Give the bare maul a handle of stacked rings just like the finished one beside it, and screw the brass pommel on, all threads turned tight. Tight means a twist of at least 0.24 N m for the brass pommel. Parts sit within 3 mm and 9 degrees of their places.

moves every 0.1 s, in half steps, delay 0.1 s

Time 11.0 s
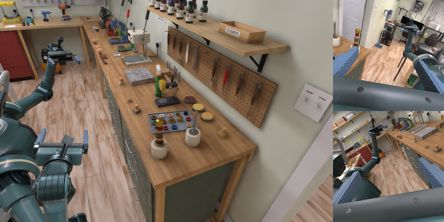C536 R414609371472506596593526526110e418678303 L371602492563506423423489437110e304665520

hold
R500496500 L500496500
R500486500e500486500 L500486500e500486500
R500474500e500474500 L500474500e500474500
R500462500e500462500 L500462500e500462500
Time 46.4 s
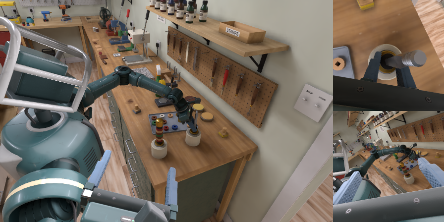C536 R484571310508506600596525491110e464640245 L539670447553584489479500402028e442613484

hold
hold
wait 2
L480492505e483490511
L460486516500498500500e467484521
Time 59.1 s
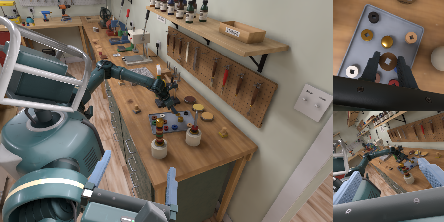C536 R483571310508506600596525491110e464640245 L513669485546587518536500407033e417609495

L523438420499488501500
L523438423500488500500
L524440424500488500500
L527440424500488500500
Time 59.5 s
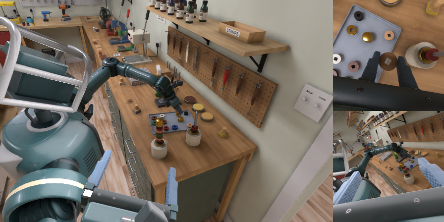C536 R484571310508506600596525491110e464640245 L518656468544587522544500410033e428603491

L531440426500488500500e565460455
L536440427500488500500e562456449
L540440432500488500500
L538452444500490500500
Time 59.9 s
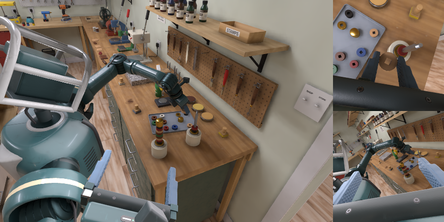C536 R483571310508506600596525491110e464640245 L526642450542587526553500415033e444593478

L532466461500492500500
L519482482
hold
hold
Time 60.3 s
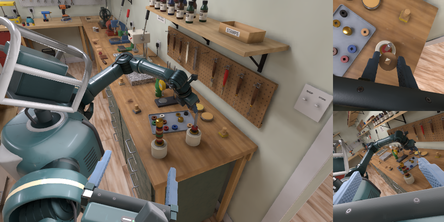C536 R484571310508506600596526491110e464640245 L532635443540587529557500418033e449591473

hold
hold
hold
L518502513
L535506525
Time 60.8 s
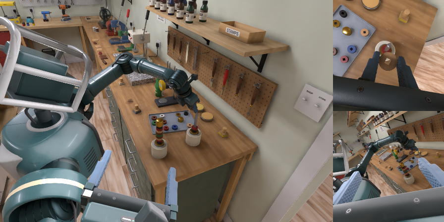C536 R484571310508506600596525491110e464640245 L532635443540587528557500418033e449591473

L538510528
L529514519
L515520510
L506526503
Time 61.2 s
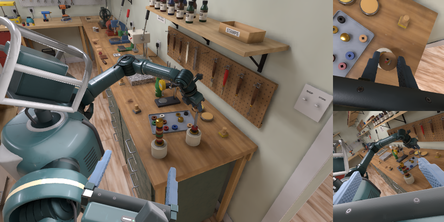C536 R484571310508506600596525491110e464640245 L538637448540587528557500418033e452593471

L501528501
L499530501
L499532501
L500538500
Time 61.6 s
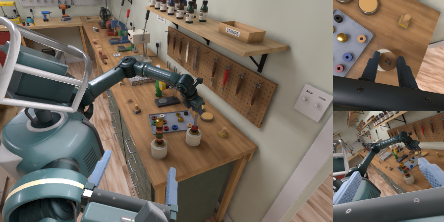C536 R484571310508506600596525491110e464640245 L539643448540587528557500418033e452595472

L500558500
L501576501
L501578501
L501568501
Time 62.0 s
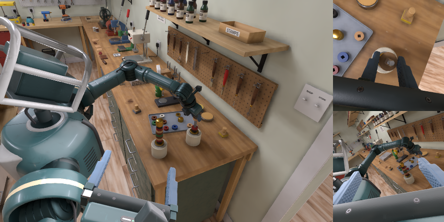C536 R483571310508506600596525491110e464640245 L539655448540587528557500418033e453601473

L500544500
L500524500500500500510e501502499
hold
L501502499
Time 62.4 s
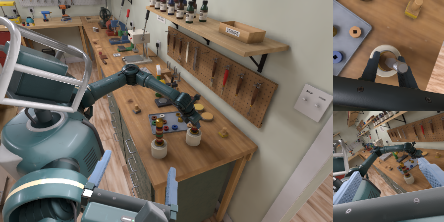C536 R484571310508506600596525491110e464640245 L539665448540587528557500418035e454605473

hold
hold
hold
L482492490
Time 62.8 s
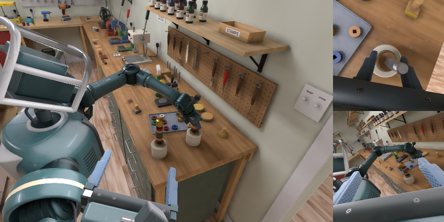C536 R484571310508506600596525491110e464640245 L539666448540587528557500418043e454605472

L461484485
L442484511500496500500
L433494545500494500500
L431508569499492501500
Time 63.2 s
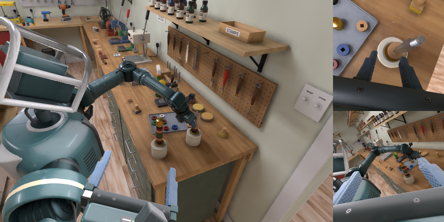C536 R484571310508506600596526491110e464640245 L530663449540587529559500419043e450603476

L433518575497492503500
L436526575499492501500
L438534574499492501500
L440540571499492501500e434514533
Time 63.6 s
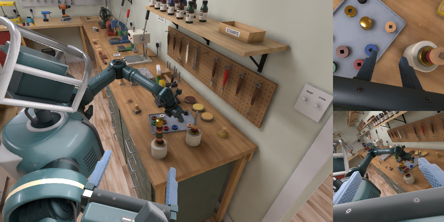C536 R484571310508506600596525491110e464640245 L516667465538588530563500422043e435605487

L442542569500492503500
L443544568499492501500
L443546568499492501500
L454538556499494501500
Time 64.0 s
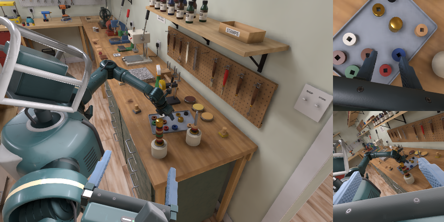C536 R484571310508506600596525491110e464640245 L503676480535588531567500426043e421609494

L467526540499496501500
L481514521
hold
L500500500
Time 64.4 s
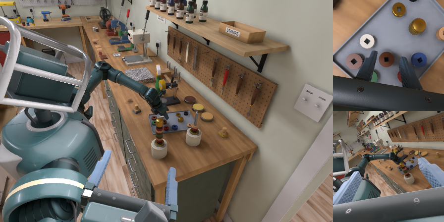C536 R483571310508506600596525491110e464640245 L497681487534589532569500428043e411612496

hold
L501502501
L503518500
L503536500
L503544500
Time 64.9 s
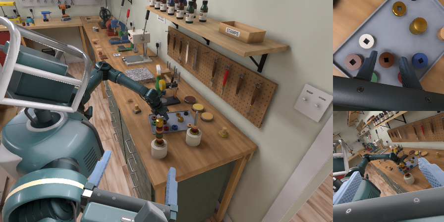C536 R483571310508506600596525491110e464640245 L498683487534589532569500428043e412612496

L503540500
L500530500
L500516500
L500506500
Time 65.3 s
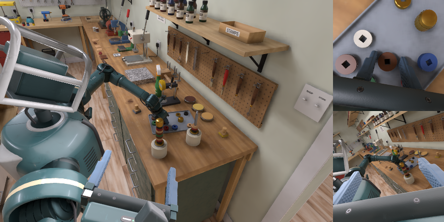C536 R484571310508506600596525491110e464640245 L498691487534589532569500428043e414615496

hold
hold
L500500500500500500488
hold
hold
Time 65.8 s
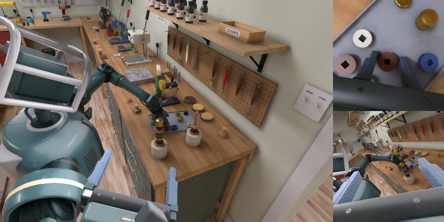C536 R483571310508506600596525491110e464640245 L498691487534589532569500428038e414615496

hold
hold
L500500500500500500494
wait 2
L501472499e499486499
L506442492500504500500e494474500
L525422471500516500500
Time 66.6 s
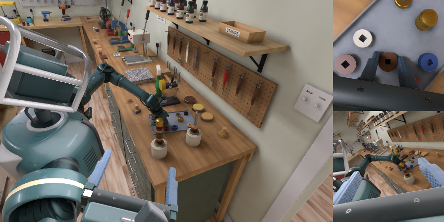C536 R484571310508506600596526491110e464640245 L498689487534589532569500428034e414614496

L542420449501526501500
L552416436501532501500
L555418433500534500500
L555418433500536500500
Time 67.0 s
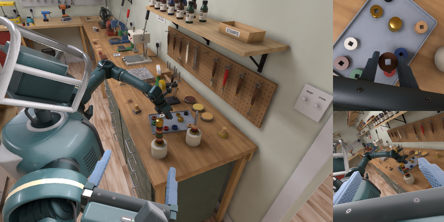C536 R484571310508506600596526491110e464640245 L506673478538589527557501418034e418608495

L555418433500536500500
L555420433500536500500e544462477
L552420433500536500500
L552418433500536500500
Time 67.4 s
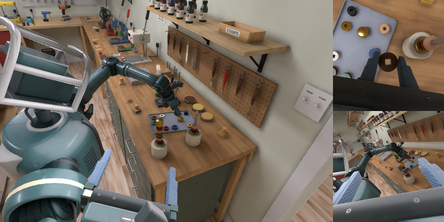C536 R484571310508506600596525491110e464640245 L517655463543589516533501406034e427602491

L551422435500534500500
L545432443499528499500
L533448457499522499500
L517472478500512500500
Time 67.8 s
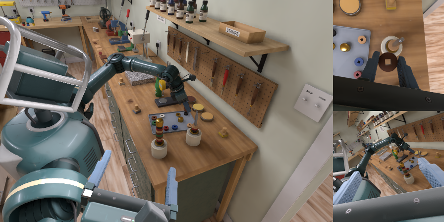C536 R484571310508506600596525491110e464640245 L528639450546589505509500400034e437595484

hold
hold
hold
hold
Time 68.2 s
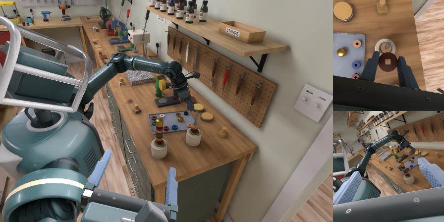C536 R484571310508506600596525491110e464640245 L530635447546589502504500400034e440594482

hold
hold
L500502503
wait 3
L523502500
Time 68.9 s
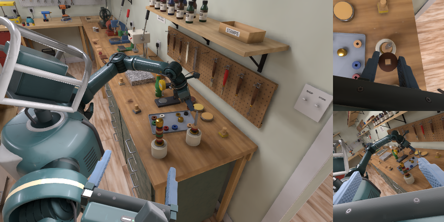C536 R484571310508506600596525491110e464640245 L530636447546589502504500400034e439594482

L542504501
L548508501
L538512502
L521518502
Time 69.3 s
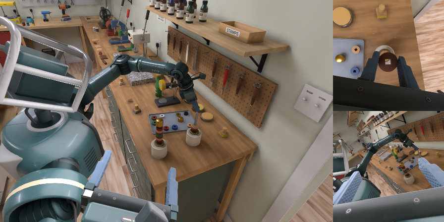C536 R484571310508506600596526491110e464640245 L538637448545589502504500400034e444595479

L507524499
L500526500
L500528500e497504503
L499530501500498500500
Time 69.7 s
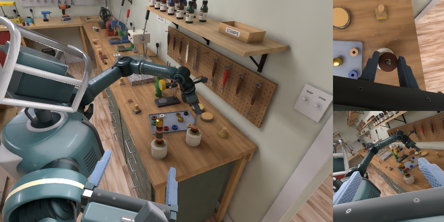C536 R484571310508506600596525491110e464640245 L540642448546589502504500400034e446597478

L500532500
L501550501
L501566501
L501570501
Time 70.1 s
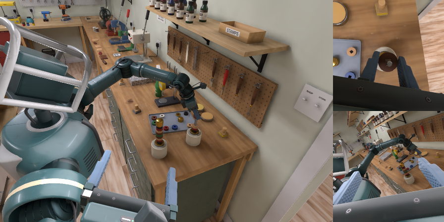C536 R483571310508506600596525491110e464640245 L540651448546589503505501400034e446599478

L500562500
L500542500
L500524500500500500510
L500508500500500500508
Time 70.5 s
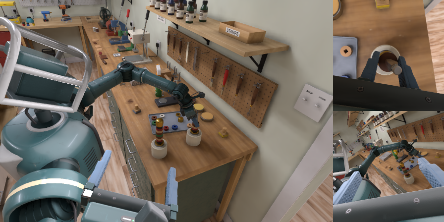C536 R484571310508506600596525491110e464640245 L540662448546589503505500400035e447605479

hold
hold
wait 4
L501498499
hold
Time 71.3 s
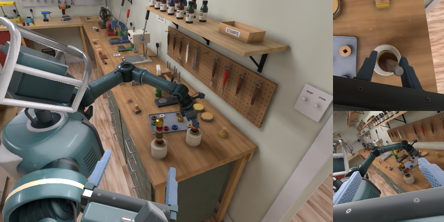C536 R484571310508506600596525491110e464640245 L540663448546589503505500400042e447605479

hold
hold
L475492499
L449486505
L427498525500498500500
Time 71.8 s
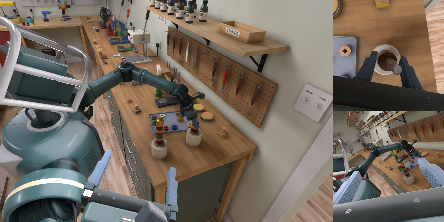C536 R484571310508506600596526491110e464640245 L538662447546589503505501400042e446605480

L417520543500496500500
L415534556499496501500e416510548
L417536560499496501500
L417536560500494500500
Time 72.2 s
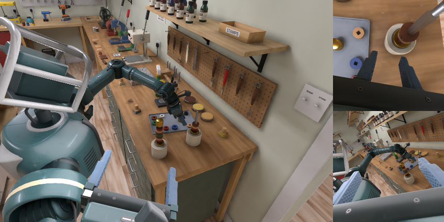C536 R484571310508506600596525491110e464640245 L522664455546589504507500400042e431605490

L417538560500494500500
L418536559499494501500
L418538559
L419538560500496500500
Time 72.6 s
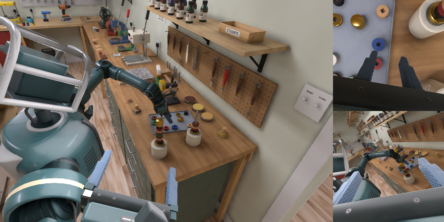C536 R484571310508506600596525491110e464640245 L504672468546589505511500401042e411610496

L421536559500494500500
L432530548
L450522537
L474512519501498501500
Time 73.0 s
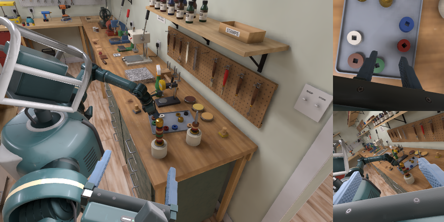C536 R483571310508506600596525491110e464640245 L488679480546589506514500401042e392615497

hold
L500500500
hold
L500502500
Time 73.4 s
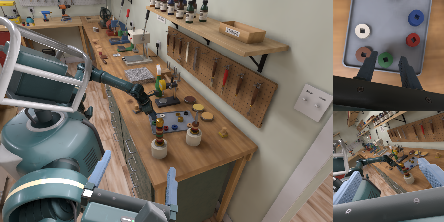C536 R484571310508506600596526491110e464640245 L484681483545589507515501401042e388615497

L501518501
L501536501
L500544500
L500540500
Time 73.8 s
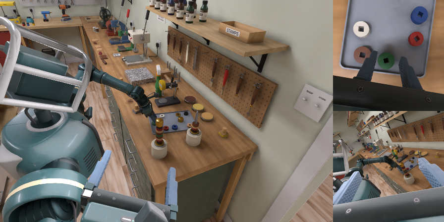C536 R484571310508506600596525491110e464640245 L484687483545589507515501401042e390616497

L500530500
L500518500
hold
hold
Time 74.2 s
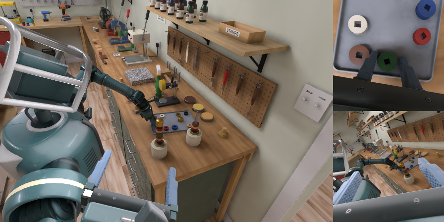C536 R484571310508506600596525491110e464640245 L484691483545589507515501401042e391617497

L501500499500500500489
hold
L500500500
hold
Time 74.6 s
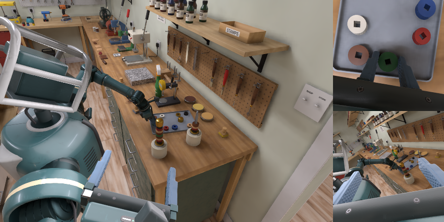C536 R484571310508506600596525491110e464640245 L484691483545589507515501401035e391617497

hold
L500500500500500500495
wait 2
L501474499
L507448496500502500500
L527432479500506500500
Re500502500 L547428463500508500500e545478504
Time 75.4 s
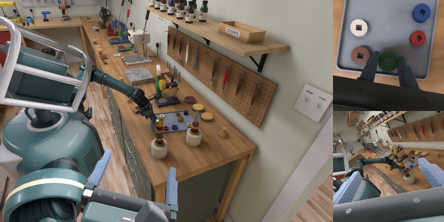C536 R484571310508506600596525491110e464640245 L485686482545589507515501401035e390616497

L563426453500510500500
L568426452500512500500
L566430451500512500500
L566430450500512500500
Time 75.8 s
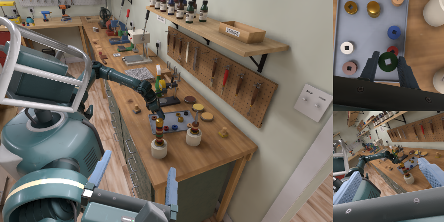C536 R484571310508506600596526491110e464640245 L497671473545589504507500400035e402611497

L568430449500512500500
L568430449500512500500
L566430451500510500500e573462475
L566428451500512500500e569458470
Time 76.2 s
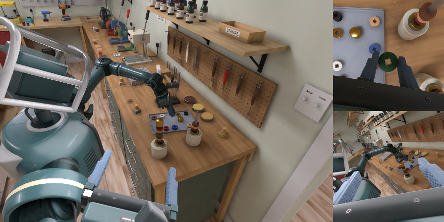C536 R484571310508506600596525491110e464640245 L511656463545589500499500400035e418605494

L566430451500512497500
L565434452501512499500
L555442459500510500500
L540456470500506500500
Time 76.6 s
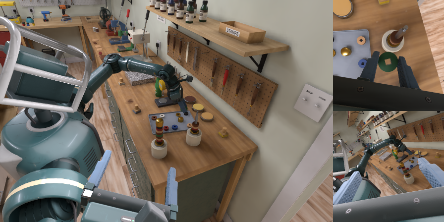C536 R483571310508506600596525491110e464640245 L525641452545589496490501400035e432597487

L522476485
hold
hold
hold
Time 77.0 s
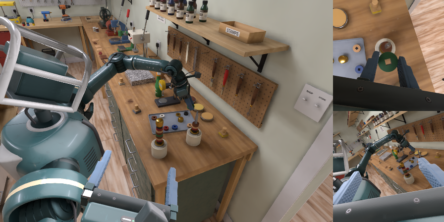C536 R484571310508506600596525491110e464640245 L530635448545589495488501401035e438594483

hold
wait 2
L501502501
hold
hold
